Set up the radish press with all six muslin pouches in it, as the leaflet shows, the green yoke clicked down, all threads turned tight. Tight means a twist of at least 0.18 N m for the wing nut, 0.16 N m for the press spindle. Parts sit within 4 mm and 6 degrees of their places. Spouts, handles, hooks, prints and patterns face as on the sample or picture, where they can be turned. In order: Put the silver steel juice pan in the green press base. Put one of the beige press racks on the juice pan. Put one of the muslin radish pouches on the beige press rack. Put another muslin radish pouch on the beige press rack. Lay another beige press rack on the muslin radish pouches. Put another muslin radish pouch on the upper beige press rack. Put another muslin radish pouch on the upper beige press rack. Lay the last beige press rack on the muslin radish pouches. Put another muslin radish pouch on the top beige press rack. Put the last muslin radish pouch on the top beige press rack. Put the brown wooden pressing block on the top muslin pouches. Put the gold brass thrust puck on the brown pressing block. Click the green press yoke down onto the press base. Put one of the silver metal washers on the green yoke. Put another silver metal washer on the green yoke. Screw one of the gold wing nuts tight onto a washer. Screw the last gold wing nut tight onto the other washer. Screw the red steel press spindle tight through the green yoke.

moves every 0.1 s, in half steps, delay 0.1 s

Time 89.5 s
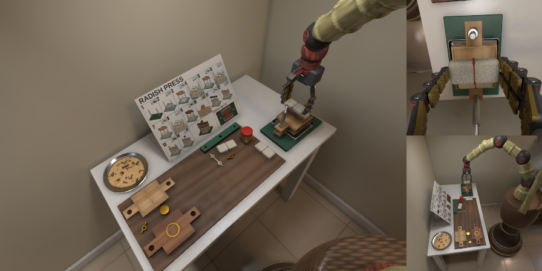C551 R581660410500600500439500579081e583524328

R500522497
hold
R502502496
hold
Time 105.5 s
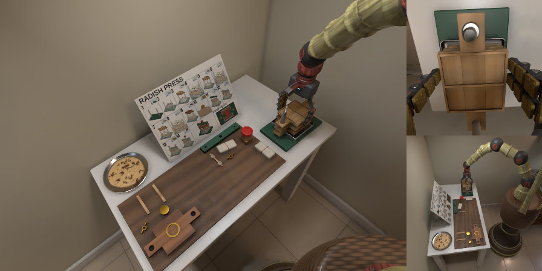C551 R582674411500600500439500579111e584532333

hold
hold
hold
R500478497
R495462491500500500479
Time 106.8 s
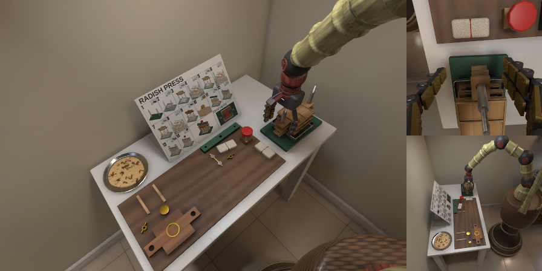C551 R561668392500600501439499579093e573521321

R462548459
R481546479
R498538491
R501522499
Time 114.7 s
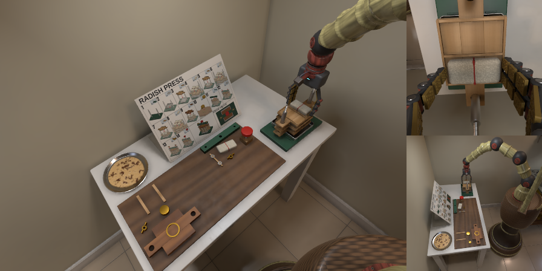C551 R591669418500600500439500580092e588533335

hold
R500478497500498500500
R495458494500494500500
R472434488501486499500
R449426477500478500500
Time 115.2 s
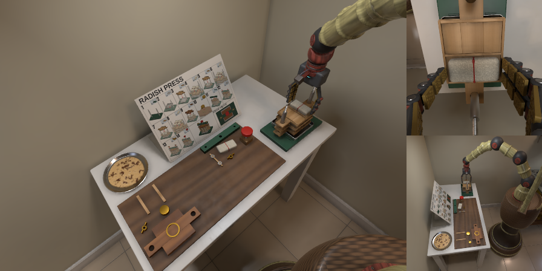C551 R591665418500600500438500578092e588531334

R429422473500470500500
R420428470500464500500
R418438470500462500500
R420448470499462501500
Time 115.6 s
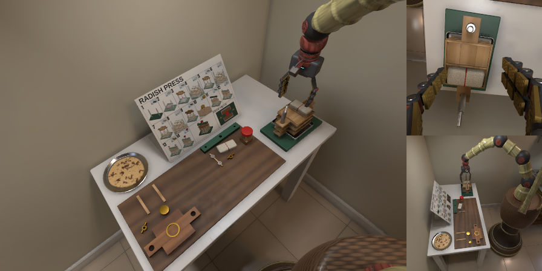C551 R578651413500600501424500565092e582521326

R422462472499460501500
R422474472499460501500
R420490470499460501500
R422504469499462501500
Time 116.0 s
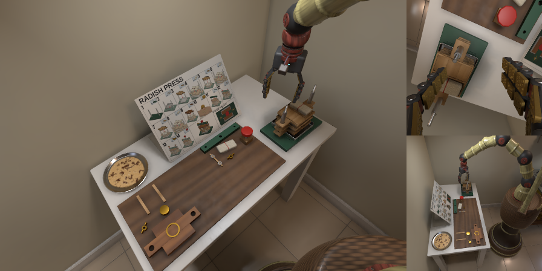C551 R561643408500600501409500541092e574515320

R426518470500462500500
R430530472500462500500
R433542475501462501500
R436548475500462503500
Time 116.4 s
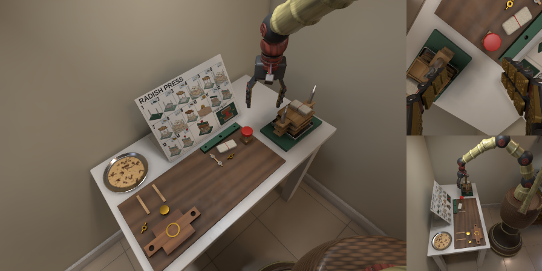C551 R545647402501600501401501515092e567516318

R436552475500460503500
R432556473500460500500
R427560472500462500500
R423564470501462501500
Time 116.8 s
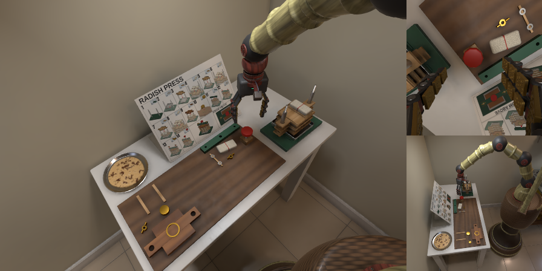C551 R531658397500600500401500487092e559521320

R426566473501466501500
R432566473501472501500
R451560480501480501500
R472550488500488503500
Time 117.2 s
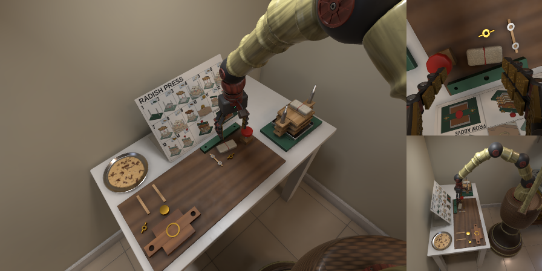C551 R516672392501600500407501463092e549529323

R490532495
R499520499
R503508497
hold
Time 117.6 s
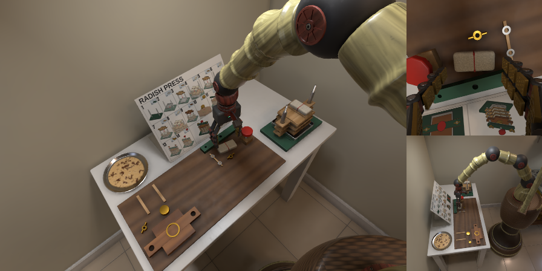C551 R512681390500600500409500458092e545535325

hold
hold
R500510497
R502522496
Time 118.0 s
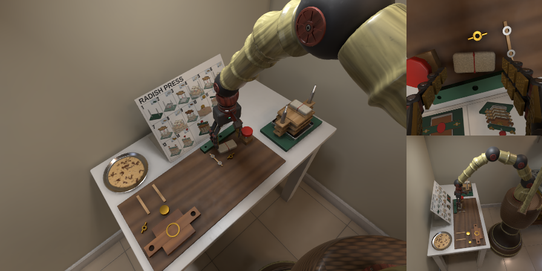C551 R512681390500600500409500458092e545535325

R502532496
R500530497
R502530496
R503524497
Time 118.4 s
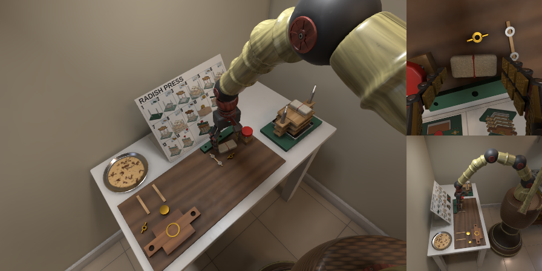C551 R512687390500600500409500458092e544539327

R503518497
R501512499
hold
hold
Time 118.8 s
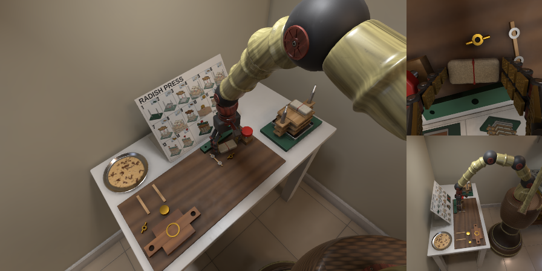C551 R512692390500600500409500458092e543542328

hold
R503496497500498500488
hold
hold
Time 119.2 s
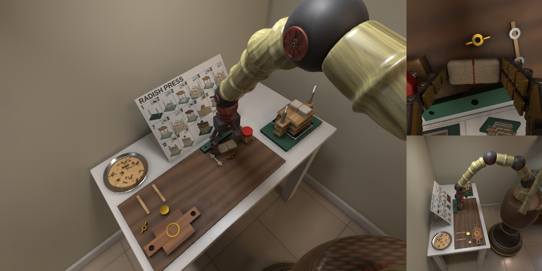C551 R512692390500600500409500458092e543542328

hold
hold
hold
hold
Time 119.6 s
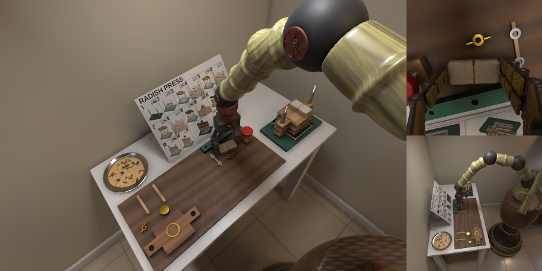C551 R512692390500600500409500458084e543542328

hold
hold
hold
R501482499
R501462499
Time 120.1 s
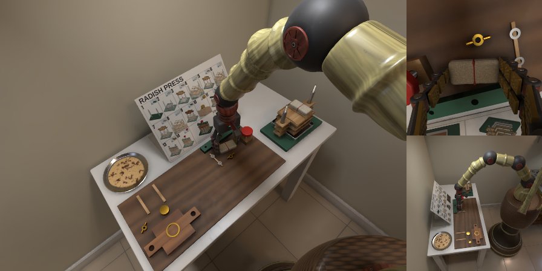C551 R512692390500600500409500458081e543542328

R501432499
R506412497500502500500
R521398502500512500500
R541396509500524500500
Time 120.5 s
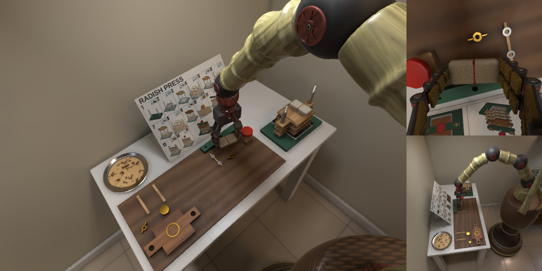C551 R512679390500600500409500459081e545535325

R562406517500538500500
R577418521500546500500
R584428523499552499500
R584430520499554499500
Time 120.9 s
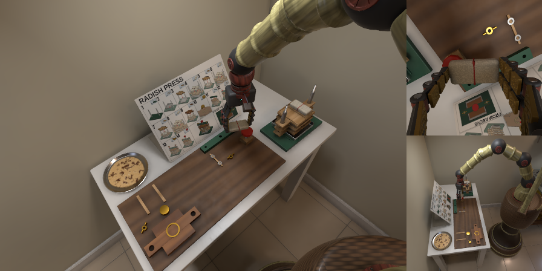C551 R525661394499600501401500485081e554523319

R580434521500556500500
R577436521500556500500
R578440520499556499500
R581446520499556499500
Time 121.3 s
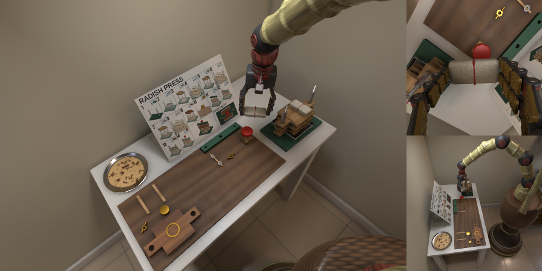C551 R541648398499600501403499524081e564516317

R588458522500556500500
R597470525500556500500
R605482528500554500500
R606494530499550499500
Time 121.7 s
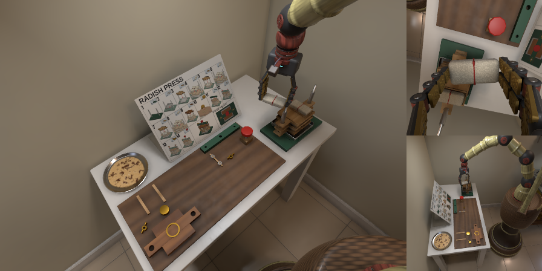C551 R559641403499600501420499560081e573512316

R600508525499540499500
R585524522500530500500
R559548514501516499500
R534566507501506499500
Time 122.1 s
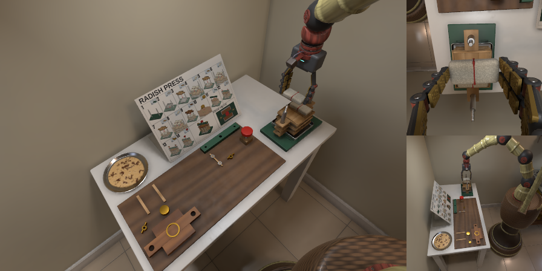C551 R578644409499600500439499579081e582515320

R513570499
R501556499
R499536499
R500520497
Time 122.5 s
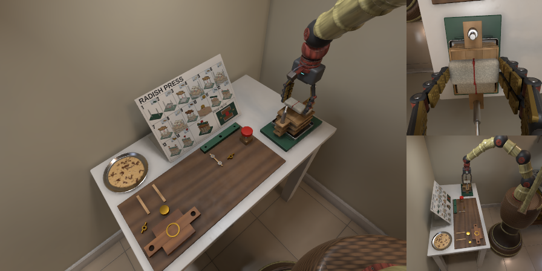C551 R581658410500600500440500580081e583522326

hold
R503500497
hold
hold
hold
